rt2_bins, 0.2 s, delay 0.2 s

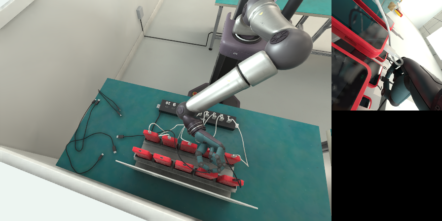R 715 -58 214, 100 7 4, -7 100 6, 1, tips 17 34 106, 19 57 110, 6 45 63, -10 43 56, -22 41 51. Base. Camera 790 -157 754, -42 -18 -89, -29 96 -6

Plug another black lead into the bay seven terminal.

0 128 128 128 128 128 128 255 128 128 128 128 128 128 128 128 128 128 128 128 128 128 128 128 128 128
